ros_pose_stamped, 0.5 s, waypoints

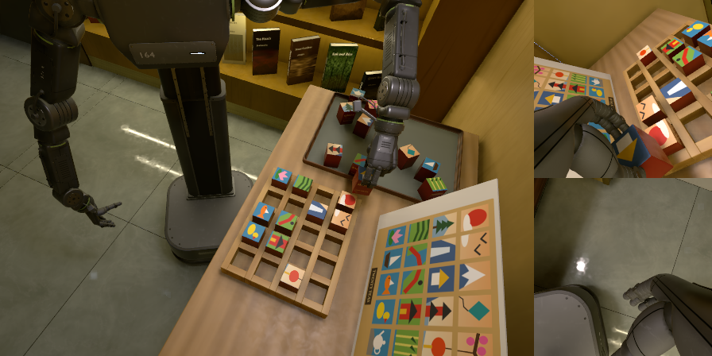R 179 -331 549, -40 68 -61, 43 -45 -78, 81, tips 13 -10 103, 18 89 104, 3 90 105, -11 90 102, -24 88 86. L 396 444 996, -1 1 -100, -95 33 1, 39, tips 13 -13 104, 20 -65 105, 5 -65 105, -8 -34 48, -18 -35 43. Base. Camera 818 113 1608, -58 11 -81, 13 99 4
right_pose: {position: {x: 0.1794, y: -0.3311, z: 0.5493}, orientation: {x: -0.848, y: -0.295, z: 0.086, w: 0.432}}
right_gripper: {position: 0.0806}
right_thumb: {thumb_x: 0.0125, thumb_y: -0.0104, thumb_z: 0.1033}
right_index: {index_x: 0.0177, index_y: 0.0890, index_z: 0.1043}
right_middle: {middle_x: 0.0033, middle_y: 0.0896, middle_z: 0.1053}
right_ring: {ring_x: -0.0105, ring_y: 0.0899, ring_z: 0.1022}
right_little: {little_x: -0.0237, little_y: 0.0879, little_z: 0.0857}
left_pose: {position: {x: 0.3958, y: 0.4443, z: 0.9957}, orientation: {x: 0.580, y: -0.814, z: -0.006, w: 0.002}}
left_gripper: {position: 0.0389}
left_thumb: {thumb_x: 0.0129, thumb_y: -0.0133, thumb_z: 0.1045}
left_index: {index_x: 0.0198, index_y: -0.0648, index_z: 0.1050}
left_middle: {middle_x: 0.0051, middle_y: -0.0647, middle_z: 0.1052}
left_ring: {ring_x: -0.0081, ring_y: -0.0345, ring_z: 0.0479}
left_little: {little_x: -0.0180, little_y: -0.0346, little_z: 0.0434}
base: {forward: 0.0000, left: 0.0000, turn_left: 0.000}

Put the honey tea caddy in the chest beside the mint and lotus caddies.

right_pose: {position: {x: 0.1795, y: -0.3308, z: 0.5495}, orientation: {x: -0.847, y: -0.296, z: 0.088, w: 0.432}}
right_thumb: {thumb_x: 0.0125, thumb_y: -0.0103, thumb_z: 0.1033}
right_index: {index_x: 0.0178, index_y: 0.0890, index_z: 0.1043}
right_ring: {ring_x: -0.0106, ring_y: 0.0899, ring_z: 0.1022}
left_pose: {position: {x: 0.4431, y: 0.3687, z: 0.9957}, orientation: {x: 0.179, y: -0.984, z: 0.000, w: -0.001}}
left_gripper: {position: 0.0244}
left_thumb: {thumb_x: 0.0138, thumb_y: -0.0321, thumb_z: 0.1006}
left_index: {index_x: 0.0189, index_y: -0.0551, index_z: 0.1034}
left_middle: {middle_x: 0.0049, middle_y: -0.0540, middle_z: 0.1023}
left_ring: {ring_x: -0.0081, ring_y: -0.0346, ring_z: 0.0477}
left_little: {little_x: -0.0180, little_y: -0.0356, little_z: 0.0424}
base: {forward: -0.0001, left: 0.0000, turn_left: 0.000}
